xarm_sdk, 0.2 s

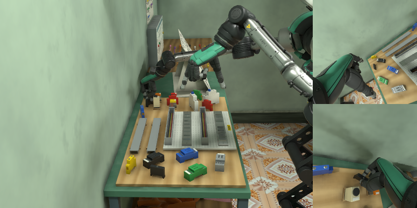R 722 -330 48, 0 0 -100, 88 -47 0, 2, tips 15 34 124, 16 57 126, 6 44 74, -10 40 66, -22 39 59. L 494 235 306, 0 0 -100, -100 0 0, 72, tips 15 12 123, 16 -106 124, 6 -44 74, -10 -40 66, -22 -39 60. Base. Camera 529 1253 664, 9 -92 -38, -100 -8 -5
right.set_servo_cartesian([722.4, -330.1, 48.2, 180.0, 0.0, 61.9])
right.set_gripper_position(13)
right.move_thumb(14.9, 33.6, 124.2)
right.move_index(16.3, 56.6, 125.6)
right.move_middle(6.3, 43.6, 73.7)
right.move_ring(-10.0, 40.4, 65.6)
right.move_little(-21.6, 39.3, 59.4)
left.set_servo_cartesian([493.6, 234.5, 305.8, 179.9, 0.0, -89.9])
left.set_gripper_position(637)
left.move_thumb(15.2, 12.3, 123.0)
left.move_index(15.5, -105.5, 123.8)
left.move_middle(6.2, -43.7, 74.3)
left.move_ring(-10.1, -39.9, 66.4)
left.move_little(-21.7, -39.2, 59.7)
base.move(0.0, 0.0, 0.0)

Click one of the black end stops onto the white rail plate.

right.set_servo_cartesian([722.2, -330.1, 48.3, 180.0, -0.1, 61.9])
right.set_gripper_position(0)
right.move_thumb(17.9, 55.2, 116.4)
right.move_index(19.9, 37.3, 116.9)
right.move_middle(6.3, 43.6, 71.2)
right.move_ring(-10.0, 40.4, 63.1)
right.move_little(-20.5, 39.3, 56.9)
left.set_servo_cartesian([493.5, 234.5, 305.9, 179.9, 0.0, -89.9])
left.set_gripper_position(634)
left.move_thumb(15.1, 12.0, 123.1)
left.move_index(15.7, -105.7, 124.2)
left.move_middle(6.3, -43.6, 74.8)
left.move_ring(-10.6, -40.1, 67.1)
left.move_little(-21.1, -38.9, 59.9)
